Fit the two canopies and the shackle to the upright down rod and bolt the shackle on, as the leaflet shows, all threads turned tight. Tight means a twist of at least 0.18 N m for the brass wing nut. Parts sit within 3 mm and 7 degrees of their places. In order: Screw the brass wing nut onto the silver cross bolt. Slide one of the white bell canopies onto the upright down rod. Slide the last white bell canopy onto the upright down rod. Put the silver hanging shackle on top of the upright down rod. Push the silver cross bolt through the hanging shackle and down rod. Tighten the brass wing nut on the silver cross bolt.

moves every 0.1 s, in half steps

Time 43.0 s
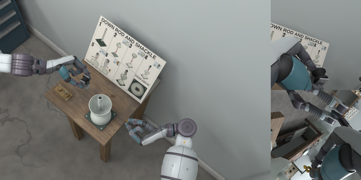C564 R526786344418503558447534423000t522548653i525567655m509556578e551779228 L476759382572553454446500416014t520468653i523423655m509445579e306730379

L584480452498522499500e582494539
L572508461500518500500e575502531
L547532474500512500500
L526540485498508499500
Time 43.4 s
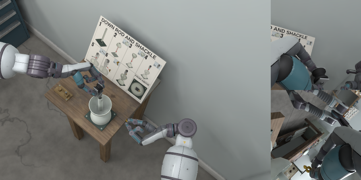C564 R526786344418503558447534423000t522548653i525567655m509556578e551779228 L489761374566553446437499422014t520468653i523423655m509445579e321729386

L509536495498504499500
L501522498t504481495m500499500
L498512499
hold
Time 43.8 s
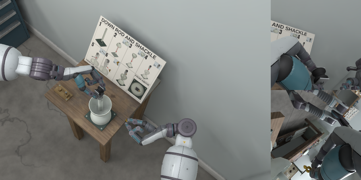C564 R526786344418503558447534423000t522548653i525567655m509556578e551779228 L490765374565552445436499423014t521468653i523423655m509444579e323732386

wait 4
L499500502
hold
hold
hold
L502500501499498502500
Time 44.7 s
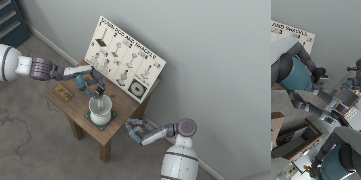C564 R526786344418503558447534423000t522548653i525567655m509556578e551779228 L490765374565552445436499423014t521468653i523423655m509444579e323732386

L504502501496496505500
L504506498496496505500
L503508500
L500510500
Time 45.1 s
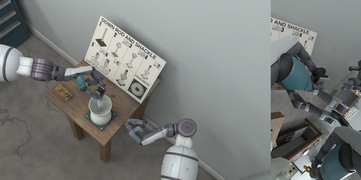C564 R526786344418503558447534423000t522548653i525567655m509556578e551779228 L490767374565553446438496422014t521468653i523423655m509444579e324733387

L500508500
hold
L500502500
hold
hold
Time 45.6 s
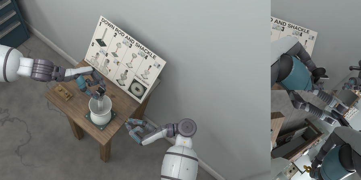C564 R526786344418503558447534423000t522548653i525567655m509556578e551779228 L490768374565553446438496422014t521468653i523423655m509444579e324734386

L500504500
L500512500
L500522500
L500528500
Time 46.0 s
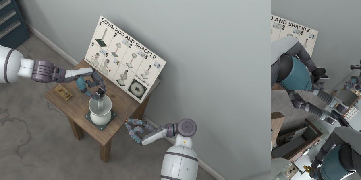C564 R526786344418503558447534423000t522548653i525567655m509556578e551779228 L490770374565553446438496422014t521468653i523423655m509444579e324735386

L500526500
L500522500e503504500
L500514500502500501500
L500508500
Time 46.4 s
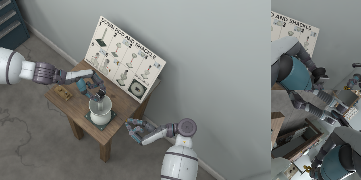C564 R526786344418503558447534423000t522548653i525567655m509556578e551779228 L490775374565553446438496422014t521468653i523423655m509444579e324736386

L498506499
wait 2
Lt501490498i501510497
Lt499500500i500501500
Lt500501500i500499500
hold
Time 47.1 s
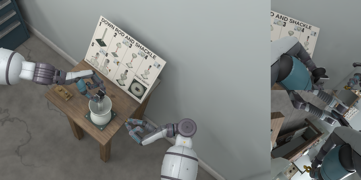C564 R526786344418503558447534423000t522548653i525567655m509556578e551779228 L490775374565553446438496422017t521470653i523421655m509444579e324737386

Lt501500500i500499500
Lt501501500
Lt500505500i499495500m500500501
Li499492499m500501506
Lt500502500i499494500m500500507
Lt500498500m500500507
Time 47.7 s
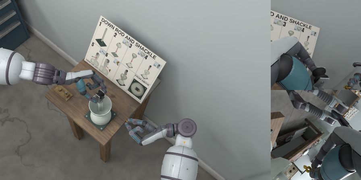C564 R526786344418503558447534423000t522548653i525567655m509556578e551779228 L490775374565553446438496422024t521474653i522414655m509445582e324737386

Lt500497500m499500507
Lt500497500i500501500m499502505
Lm500501504
hold
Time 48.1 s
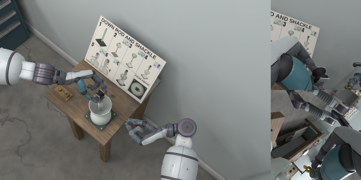C564 R526786344418503558447534423000t522548653i525567655m509556578e551779228 L490775374565553446438496422021t521471653i522413655m509446592e324737386

Lm500500502
Lt500498500i501504500
L495496506t500495500i501507500
L487490513t500501500i500499500
L474478522502500501500t500506500i499492500
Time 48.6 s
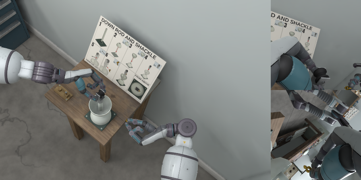C564 R526786344418503558447534423000t522548653i525567655m509556578e551779228 L489774375565553446438496422019t521470653i523416655m508446593e323736386

L460470532506500505500t500500499i500504500
L447466542517500514500t500493499i501510499m500500499
L437472544528500526500t501485498i502517497m500500497
L433484543538500539500t500499501i500502500m500499500e475440492
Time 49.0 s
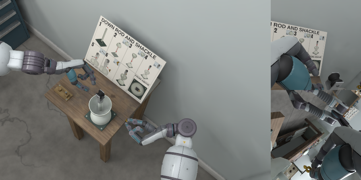C564 R526786344418503558447534423000t522548653i525567655m509556578e551779228 L477769384558568454439500421006t522462652i524426654m509446591e315727384

L433502540547500550500t500500501e487444497
L435524537553500555500t500502500i500498500m500500502e503454503
L437540536555500553500t500497500i500498500e512468505
L438556531552500551500e522482508
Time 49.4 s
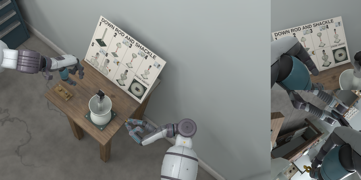C564 R526786344418503558447534423000t522548653i525567655m509556578e551779228 L463775393529594484438506422009t522464653i524422655m509446593e314718384

L439568530547498547500e516494508
L439584527536498538500e512512505
L440594525525500526500e493522496
L442610522514500514500e479534491
